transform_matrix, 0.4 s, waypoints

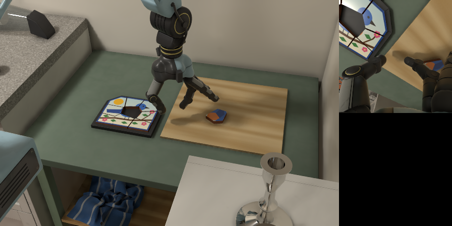R 639 -224 848, -2 0 -100, 63 -78 -1, 42, tips 0 -34 176, 30 122 159, 0 31 178, -30 125 157. Camera -246 -537 1587, 73 27 -63, 32 -95 -3
matrix: 0.778 0.627 -0.024 0.639 0.627 -0.779 -0.001 -0.224 -0.019 -0.014 -1.000 0.848; gripper: 0.042; thumb: 0.000 -0.034 0.176; index: 0.030 0.122 0.159; middle: 0.000 0.031 0.178; ring: -0.030 0.125 0.157

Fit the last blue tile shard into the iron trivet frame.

matrix: 0.403 0.915 -0.013 0.697 0.915 -0.403 -0.006 -0.346 -0.011 -0.010 -1.000 0.830; gripper: 0.043; index: 0.030 0.126 0.156; middle: 0.000 0.032 0.178
